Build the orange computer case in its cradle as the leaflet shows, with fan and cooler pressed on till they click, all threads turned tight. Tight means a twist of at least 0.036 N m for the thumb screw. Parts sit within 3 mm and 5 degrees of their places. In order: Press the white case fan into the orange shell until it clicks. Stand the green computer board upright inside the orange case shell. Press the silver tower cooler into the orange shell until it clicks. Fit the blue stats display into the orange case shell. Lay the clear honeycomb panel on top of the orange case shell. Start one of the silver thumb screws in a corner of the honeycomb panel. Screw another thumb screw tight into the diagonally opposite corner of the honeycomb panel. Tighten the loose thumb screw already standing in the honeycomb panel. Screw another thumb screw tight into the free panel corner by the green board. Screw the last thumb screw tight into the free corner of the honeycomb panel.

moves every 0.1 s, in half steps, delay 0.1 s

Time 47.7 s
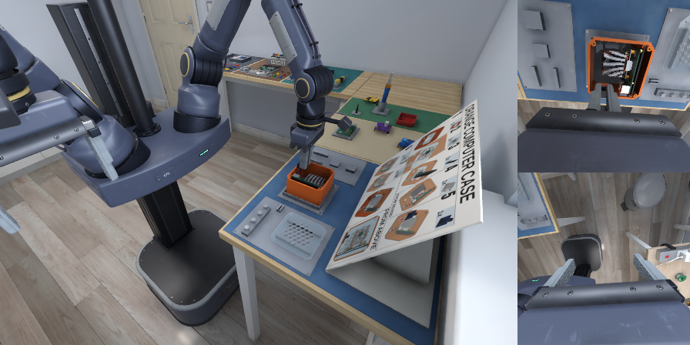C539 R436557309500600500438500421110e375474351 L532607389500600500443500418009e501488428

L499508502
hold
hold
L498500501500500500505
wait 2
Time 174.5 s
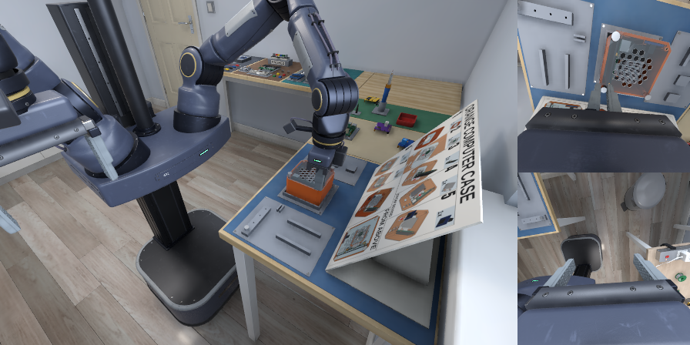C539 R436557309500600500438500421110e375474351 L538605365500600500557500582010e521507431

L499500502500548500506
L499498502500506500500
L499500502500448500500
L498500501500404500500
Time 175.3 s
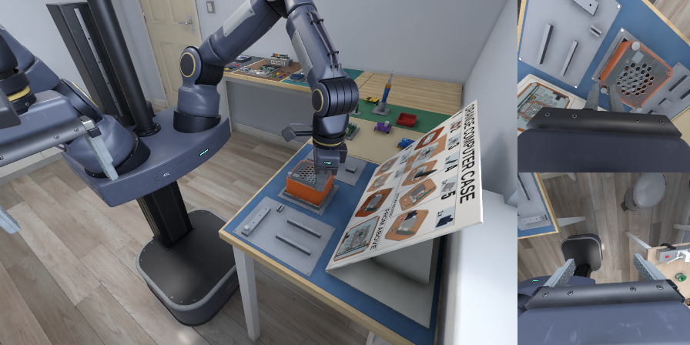C539 R436557309500600500438500421110e375474351 L538605365500600500502500600016e519505429

L499498502500380500500
L498498501500376500500
L499500502500376500500
L498498501500378500500
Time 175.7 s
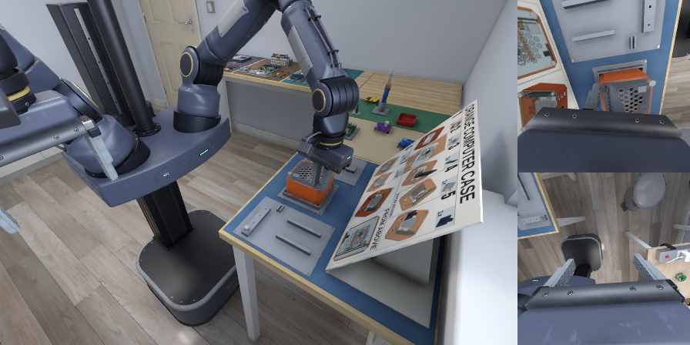C539 R436557309500600500438500421110e375474351 L538605365500600500426500567016e514501425

L499498502500378500500
L501498502500378500500
L498498501500376500500
L498498501500376500500
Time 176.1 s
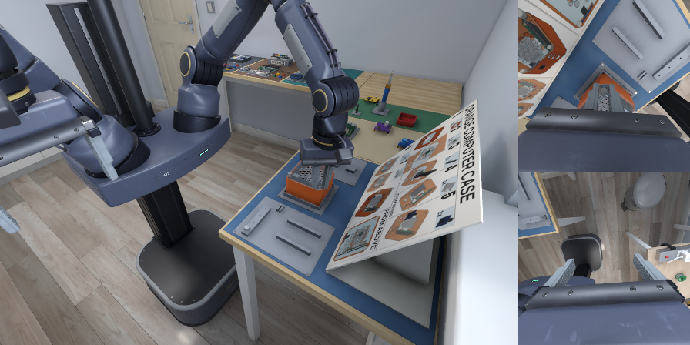C539 R436557309500600500438500421110e375474351 L539605365500600500401500486016e509498420

L499498502500380500500
L499500502500378500500
L499500502500380500500
L499500502500378500500
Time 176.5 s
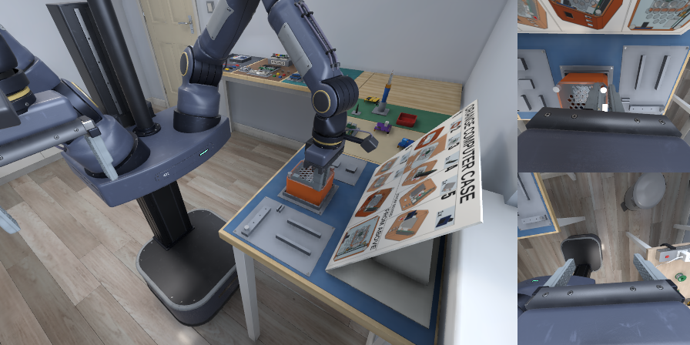C539 R436557309500600500438500421110e375474351 L538605365500600500446500416016e503496414

L499498502500380500500
L498498501500380500500e462502463
L500498500500380500500
L500500500500378500500
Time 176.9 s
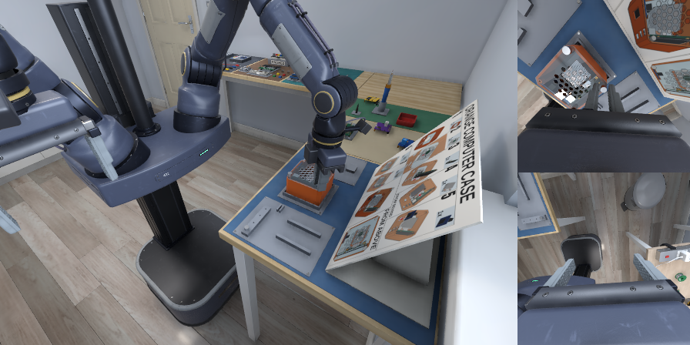C539 R436557309500600500438500421110e375474351 L538605365500600500529500404016e496496408

L501498502500378500500
L499500502500380500500
L499498502500378500500
L499500502500376500500
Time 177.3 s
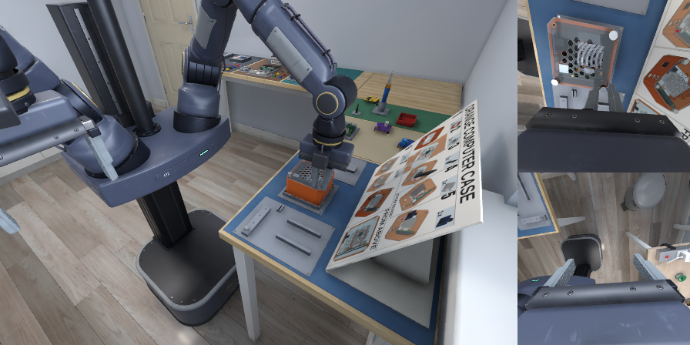C539 R436557309500600500438500421110e375474351 L538605365500600500591500459016e489497401

L499498502500376500500
L499498502500378500500
L499498502500380500500
L499500502500386500491
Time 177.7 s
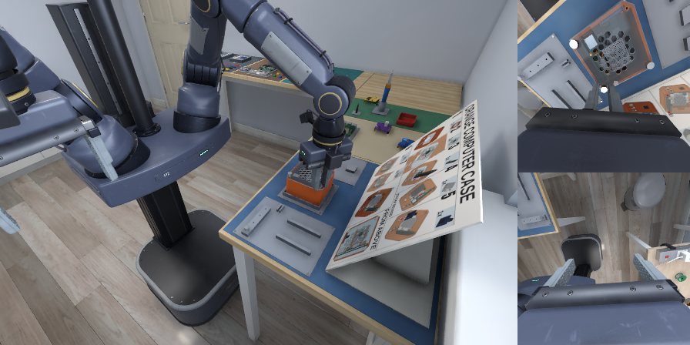C539 R436557309500600500438500421110e375474351 L538605365499600500590501544016e482500394

L501500502500418500500
L501500502500454500500
L501498502
hold
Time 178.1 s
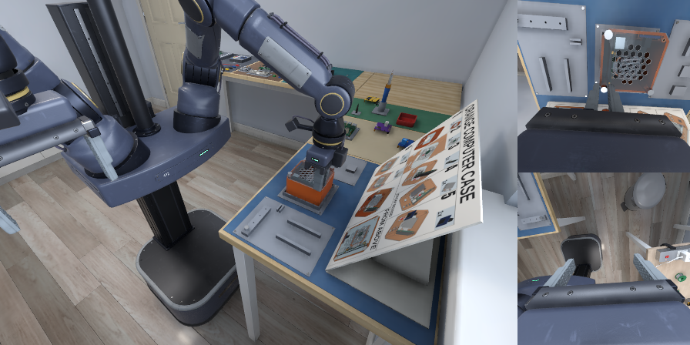C539 R436557309500600500438500421110e375474351 L538605365500600500557500582011e478503390

L499498502500500500500
hold
hold
L499498502500500500490
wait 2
L499498502500518500500
L499498502500542500500
L499498502500576500500
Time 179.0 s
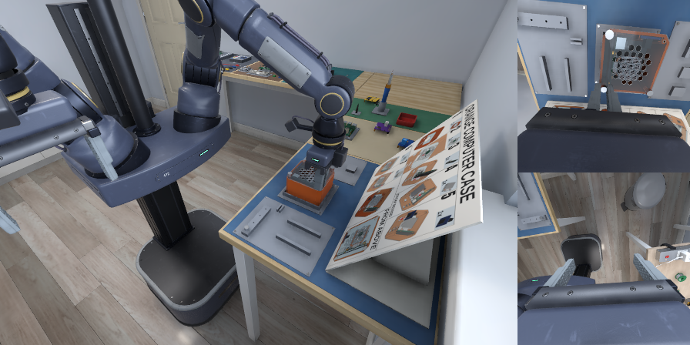C539 R436557309500600500438500421110e375474351 L538605365500600500560500580010e478503390

L499498502500602500500
L499498502500616500500
L499498502500620500500
L499498504500620500500
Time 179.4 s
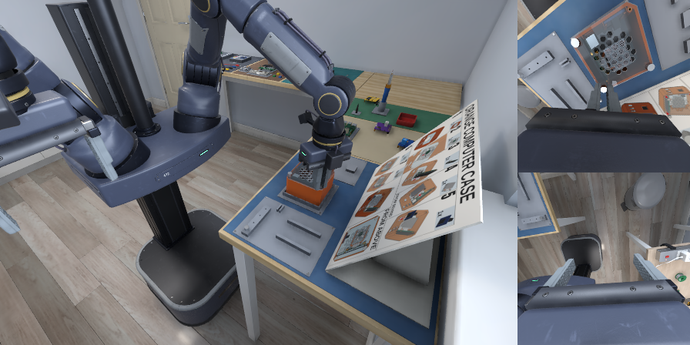C539 R436557309500600500438500421110e375474351 L538605365500600500596500527010e483500395

L499498504500620500500
L499498502498622501500
L501500502500618500500
L501500502500618500500
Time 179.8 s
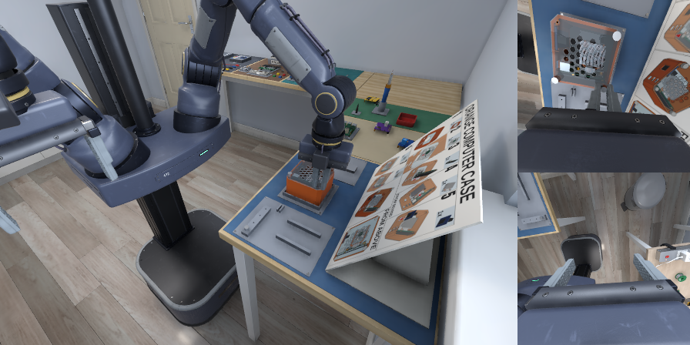C539 R436557309500600500438500421110e375474351 L538605365500600500583500445010e489497402

L501498502500620500500
L499498502500620500500
L499498502500622500500
L499498502500622500500
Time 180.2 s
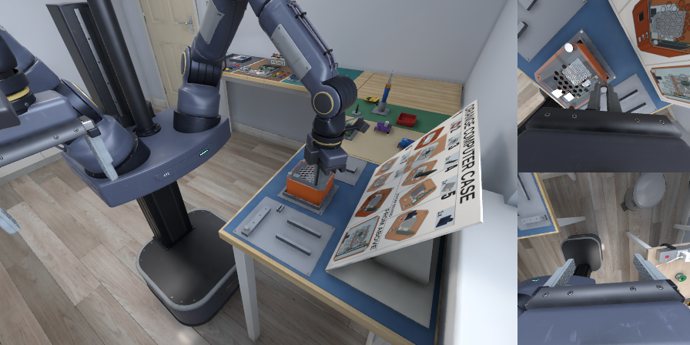C539 R436557309500600500438500421110e375474351 L538605365500600500514500401010e496496408

L499498502501622502500
L498498501501620502500
L500498500500618500500
L500498500500620500500
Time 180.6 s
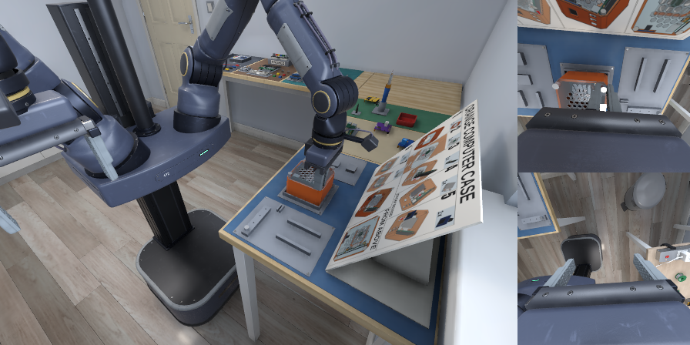C539 R436557309500600500438500421110e375474351 L538605365500600500434500425010e503496414

L499498502500622500500
L499498502500618500500
L499498502500622500500
L498498501498622501500
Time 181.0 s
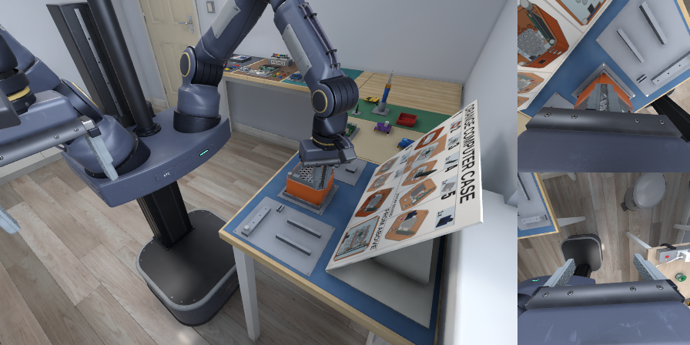C539 R436557309500600500438500421110e375474351 L538605365500600500400500500010e509498420

L498498501498620501500
L498498501500622500500
L498498501500620500500
L499500502500620500500
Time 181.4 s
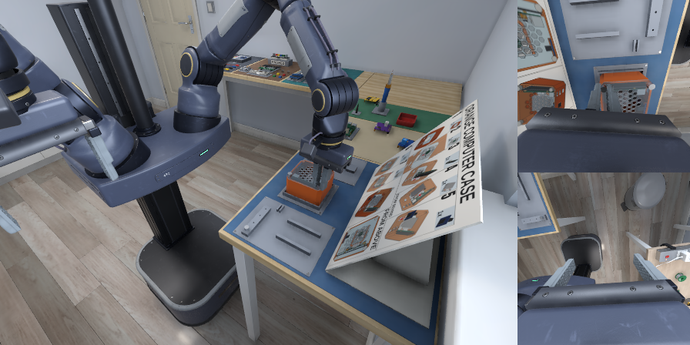C539 R436557309500600500438500421110e375474351 L538605365500600500435500576010e514501425

L499498502500618500500
L499498502500606500500
L498498501500590500500
L499500502500570500500
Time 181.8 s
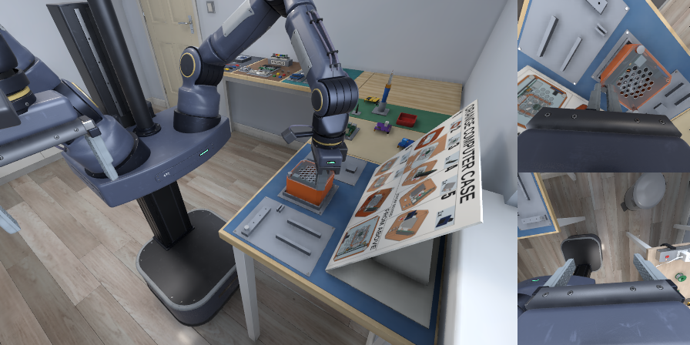C539 R436557309500600500438500421110e375474351 L538605365500600500511500599010e519505429

L499498502500552500500
L499498502500536500500
L499498502500526500500
L499498502500520500500
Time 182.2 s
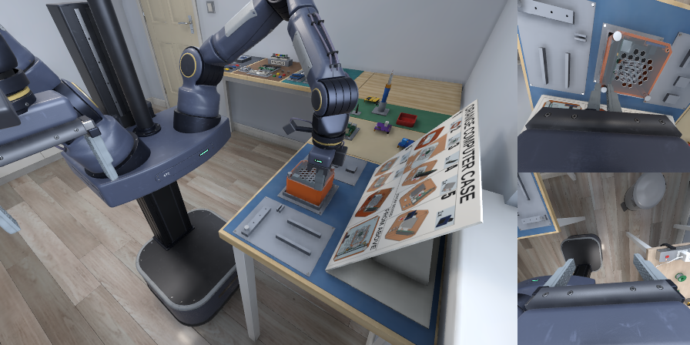C539 R436557309500600500438500421110e375474351 L538605365500600500549500587010e521507431

L499498502500518500500
L499498502500514500500
L499498502500512500500
hold
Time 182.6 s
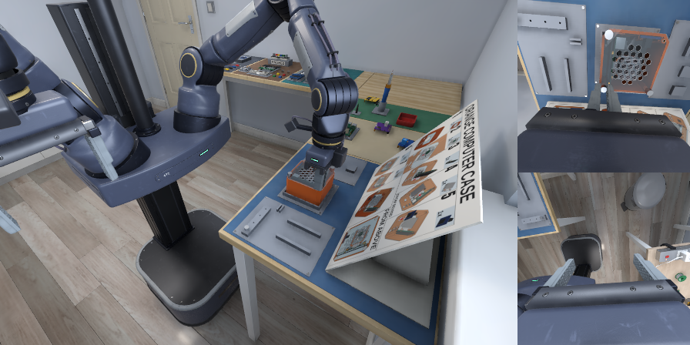C539 R436557309500600500438500421110e375474351 L538605365500600500559500581010e521507431

L499500502500504500500
hold
hold
L499498502500500500510
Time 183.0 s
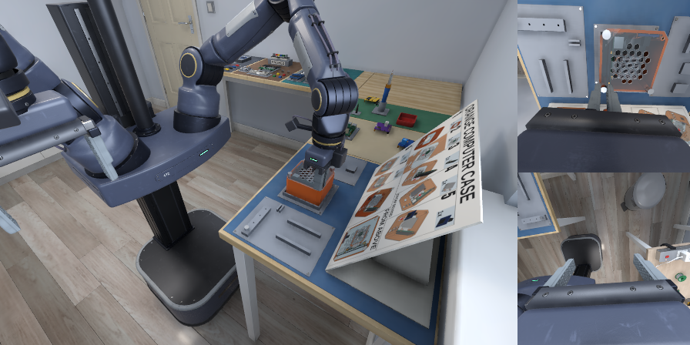C539 R436557309500600500438500421110e375474351 L538605365500600500561500579010e522507431

L499498502500500500508
hold
hold
hold
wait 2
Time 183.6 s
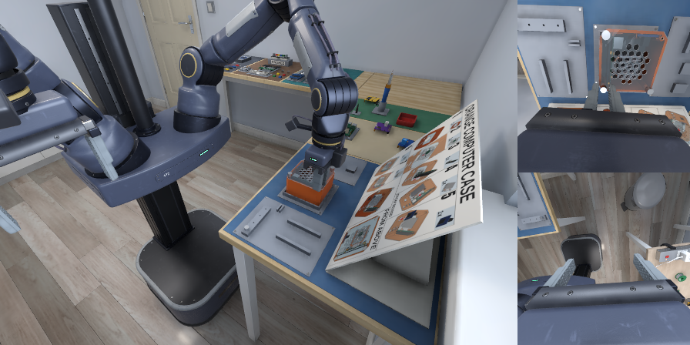C539 R436557309500600500438500421110e375474351 L538605365500600500561500579018e522507431

hold
L501486502
L498474501500496500500
L486470496500474500500
L469478488500448500500
L455490482500418500500
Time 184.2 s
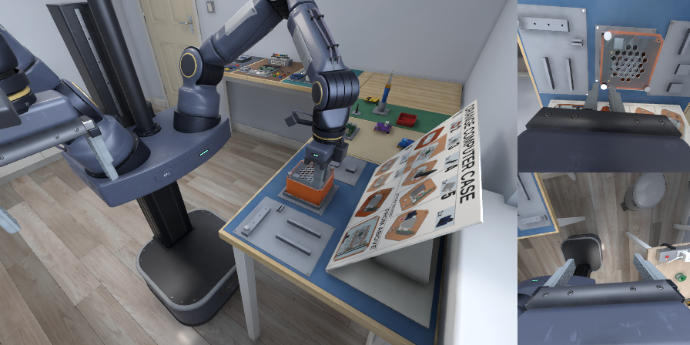C539 R436557309500600500438500421110e375474351 L538601365500600500556500583018e520505432

L448498478500398500500
L443502475500388500500
L441504476500384500500
L439508477500384500500
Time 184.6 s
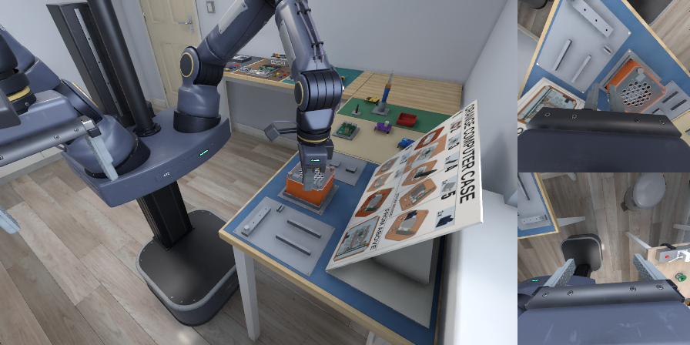C539 R436557309500600500438500421110e375474351 L528600360500600500492500600018e513500425

L438510475500380500500
L441510476500384500500
L440510474500382500500
L440512474498380501500
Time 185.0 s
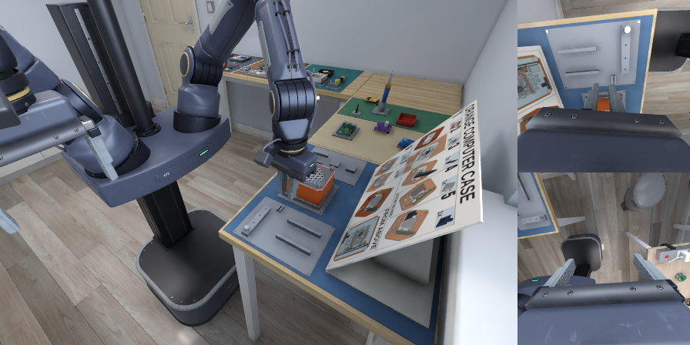C539 R436557309500600500438500421110e375474351 L515602355500600500422500562018e504496416

L441514476498382501500
L439514477500382500500
L441514476500386500500
L445516477500392500500
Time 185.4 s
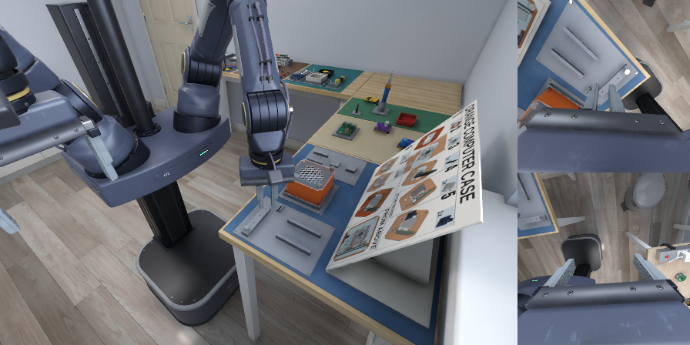C539 R436557309500600500438500421110e375474351 L503605349500600500401500483018e491494406

L450516479498400501500
L462514484498424501500
L476512490500450500500
L489508497500474500500
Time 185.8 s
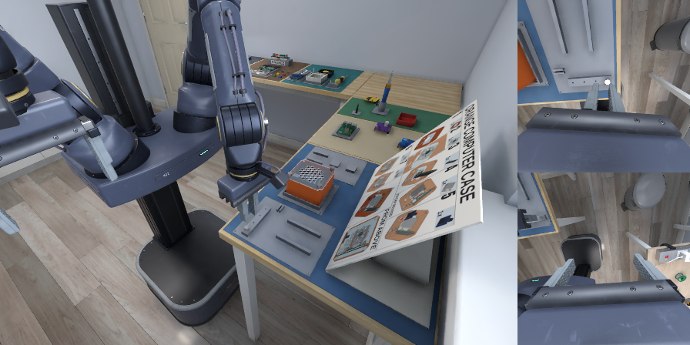C539 R436557309500600500438500421110e375474351 L493609344500600500434500425018e480495399

hold
hold
hold
hold
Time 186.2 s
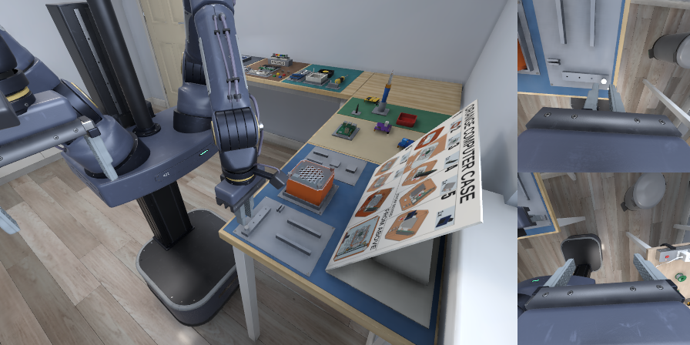C539 R436557309500600500438500421110e375474351 L492610344500600500443500418018e478495397

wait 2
L499508502
L499520502
L501530502
L501532502
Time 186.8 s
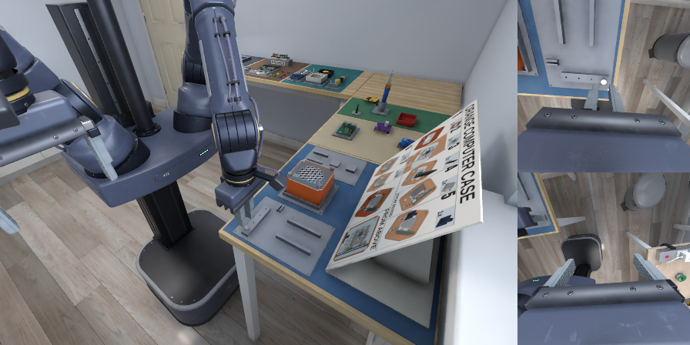C539 R436557309500600500438500421110e375474351 L491612344500600500443500418018e478496396

L501530502
L499526502
L499514502
hold
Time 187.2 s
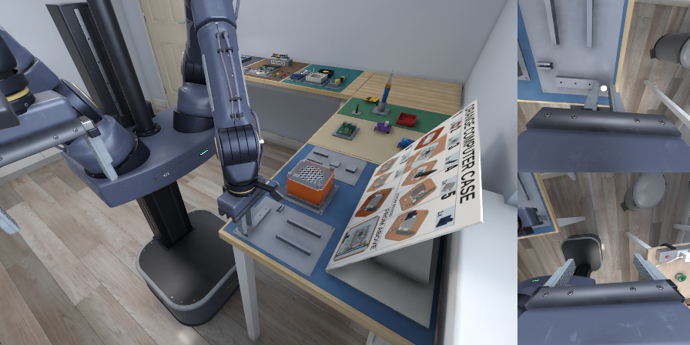C539 R436557309500600500438500421110e375474351 L492618344500600500443500418018e479500393

hold
L501498504500500500489
hold
L501498502
hold
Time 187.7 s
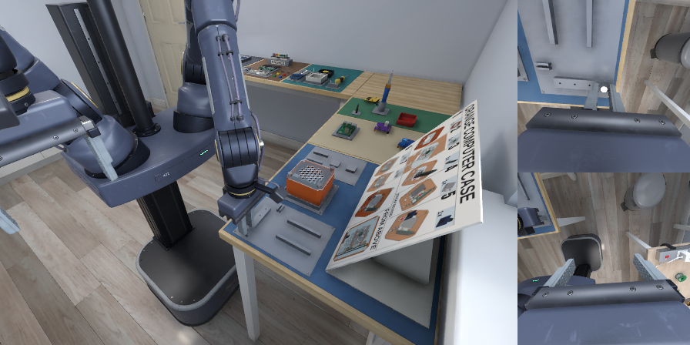C539 R436557309500600500438500421110e375474351 L492619344500600500443500418018e479500393

hold
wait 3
L499486502
L502474506500496500500
L511464516500474500500
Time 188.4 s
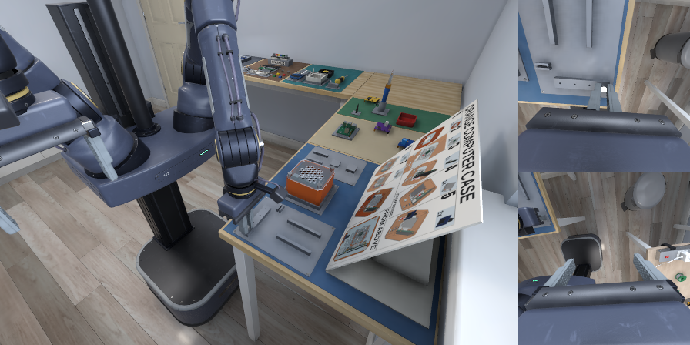C539 R436557309500600500438500421110e375474351 L492618344500600500443500418011e479500393

L522460531500448500500
L534458544500422500500
L541462554500404500500
L547466559500394500500e480470525
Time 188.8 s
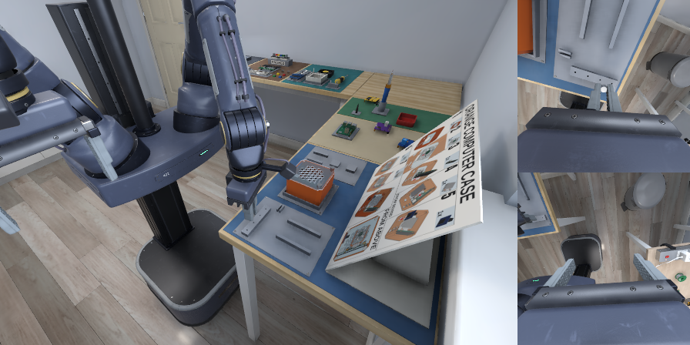C539 R436557309500600500438500421110e375474351 L496611349500600500472500404011e477494398

L547468561500392500500e480474523
L547472559500394500500e483480520
L547474559500392500500e484484517
L545478560500394500500e484486511
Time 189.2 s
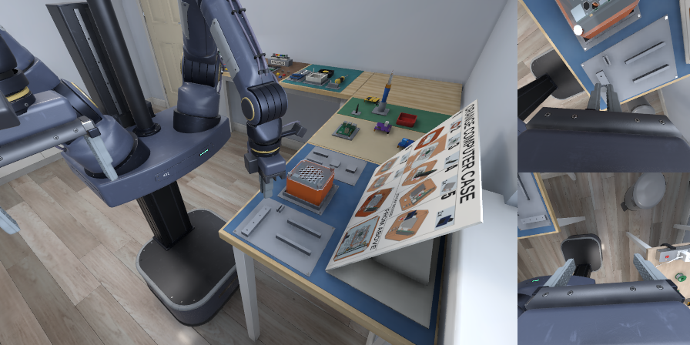C539 R436557309500600500438500421110e375474351 L505604361500600500547500412011e473488403

L547478561500392500500
L547480561500392500500
L547482561500390500500
L547484559500392500500
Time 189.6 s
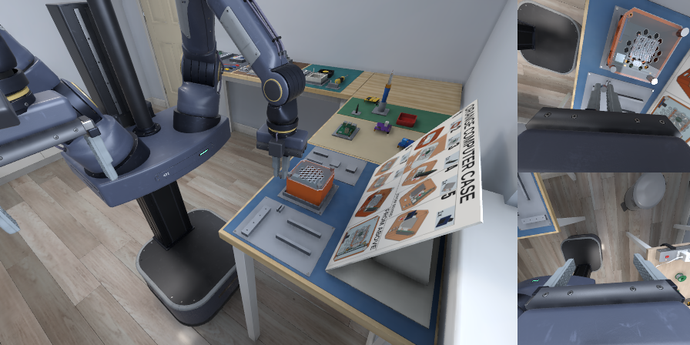C539 R436557309500600500438500421110e375474351 L515600373500600500595500469011e471486406

L547488559502392499500
L547492561502392499500
L547496561500394500500
L542502556500402500500
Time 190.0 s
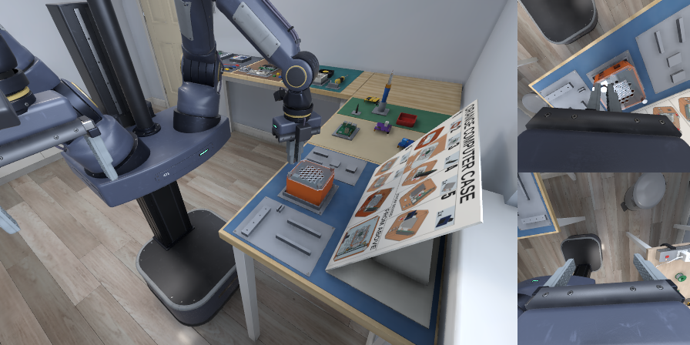C539 R436557309500600500438500421110e375474351 L525597384500600500590500544011e470487404

L535510548500414500500
L525518536502436499500
L515522523502464499500
L507516510499484498500
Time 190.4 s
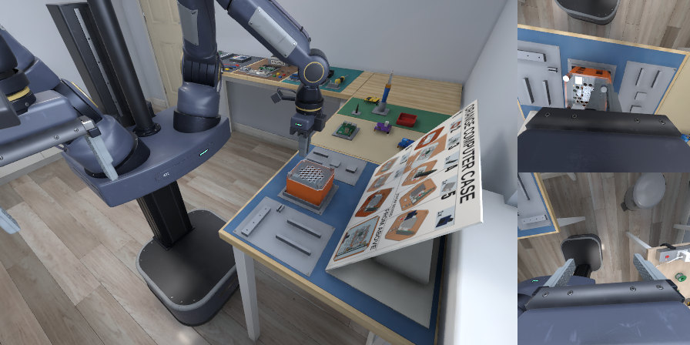C539 R436557309500600500438500421110e375474351 L532599394499600500548500587011e473490400

L501506504
L499500502500500500500
hold
L501500502500500500500
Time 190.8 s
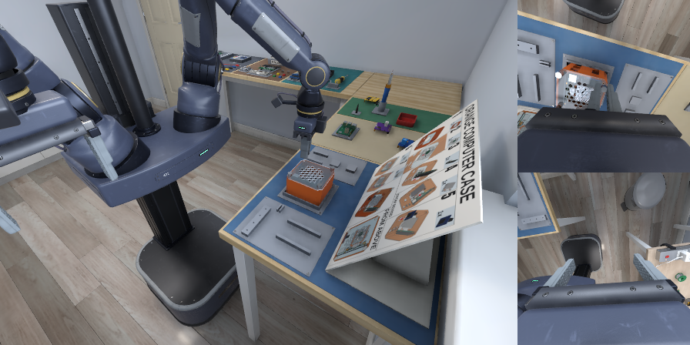C539 R436557309500600500438500421110e375474351 L533601395500600500542500591011e474492399

hold
hold
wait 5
L500502500
L500506500
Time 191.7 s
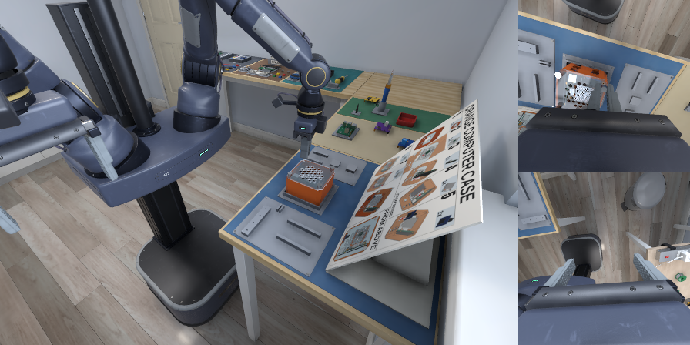C539 R436557309500600500438500421110e375474351 L533602395500600500542500591011e474492399

L501508502
L501508502
L499506502
L498506501
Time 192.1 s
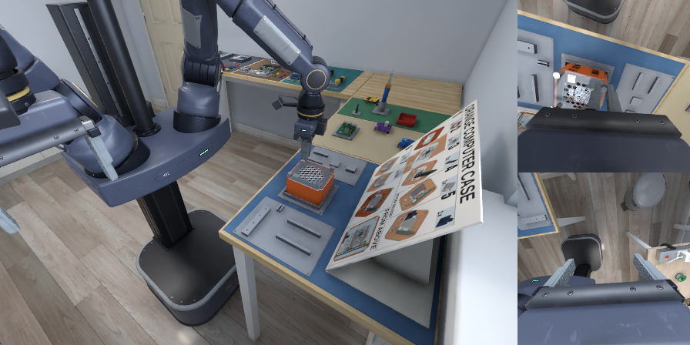C539 R436557309500600500438500421110e375474351 L534603395500600500542500591011e475493399

L499506502
L499506502
L499504502
hold
